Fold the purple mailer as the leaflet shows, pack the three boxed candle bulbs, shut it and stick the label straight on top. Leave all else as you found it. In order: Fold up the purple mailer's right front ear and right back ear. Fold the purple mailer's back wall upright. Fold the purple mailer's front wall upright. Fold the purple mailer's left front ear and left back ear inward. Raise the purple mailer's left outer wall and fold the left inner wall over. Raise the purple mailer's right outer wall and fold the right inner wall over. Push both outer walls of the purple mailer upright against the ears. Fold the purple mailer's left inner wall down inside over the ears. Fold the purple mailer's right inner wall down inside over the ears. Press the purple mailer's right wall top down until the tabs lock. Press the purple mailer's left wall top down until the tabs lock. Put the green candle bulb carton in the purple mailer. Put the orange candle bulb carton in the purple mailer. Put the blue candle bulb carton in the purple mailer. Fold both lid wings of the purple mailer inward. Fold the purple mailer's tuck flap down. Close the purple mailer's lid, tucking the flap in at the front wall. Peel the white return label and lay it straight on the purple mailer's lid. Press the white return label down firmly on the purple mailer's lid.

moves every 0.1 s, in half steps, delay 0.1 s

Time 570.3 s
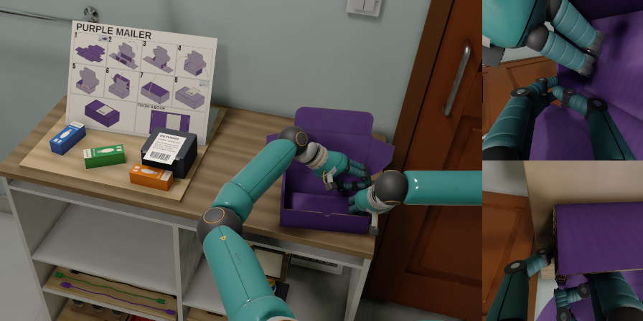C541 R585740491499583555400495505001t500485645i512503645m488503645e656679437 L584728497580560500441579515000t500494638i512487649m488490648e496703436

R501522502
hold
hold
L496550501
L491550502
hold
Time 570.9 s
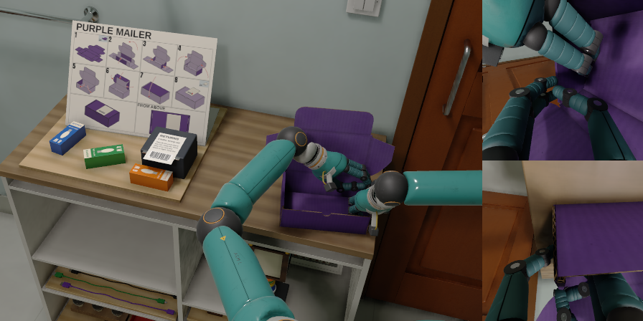C541 R585740491499583555400495505001t500485645i512503645m488503645e656678437 L584729498580560500441579515000t500494639i512485649m488488648e496703436

hold
Lm500514496
hold
Rt500514494i500489494m500486492
R501524502t500516494i500488494m500485492
R502528501t500516493i500487494
R502530501
R502534501t500518492i500488495m500488495
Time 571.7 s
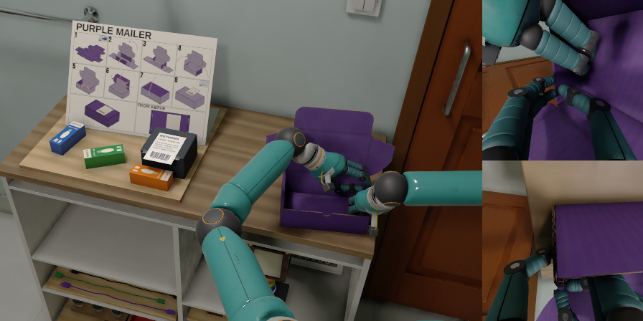C541 R585741491499583556400495505001t500485645i512503644m488502645e656678437 L583729498580560500440579515002t500502644i512482650m488485649e496704436

R502536501
R502538501496500499500
hold
hold
L502526501
L506506500
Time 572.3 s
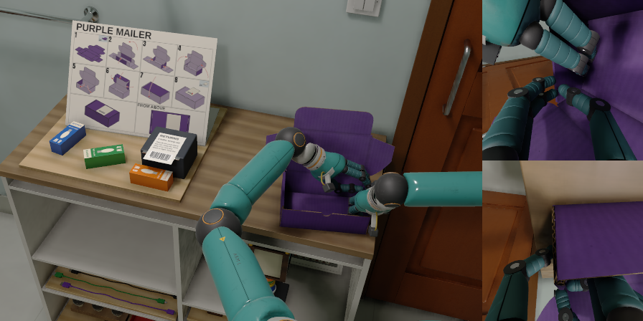C541 R585741491499583556400495505001t500485644i512503644m488502645e656678437 L583729498580560501440579515002t500502644i512482650m488485649e496704436

R504532501 L509490498
R504526501 L506476500
R502520501 L502464501t500499499
R502512501 L499458502t500498499m500505498e499470502
R502508501 L498462501t500496498i500505498m500505498
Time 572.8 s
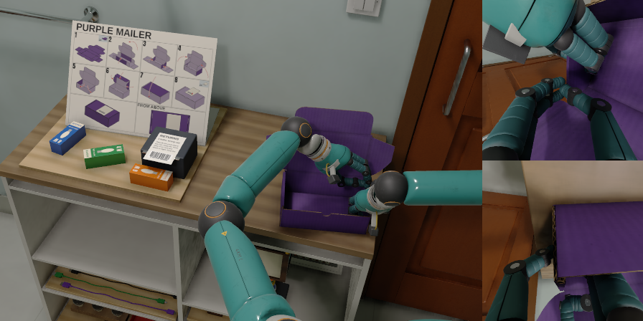C541 R585740491499583555400495505001t500485644i512503645m488502645e656678437 L584722497578563500438577514000t500504644i512496647m488496647e497700437

R501506502 L495468503i500506498m500506498
L496482501t500495497i500507497m500506497
Lt500494497m500507497
L499502502
Lt500495498i500505497m500505497
Rt500513494i500491495m500491495 Lt500500501i500502499m500501499
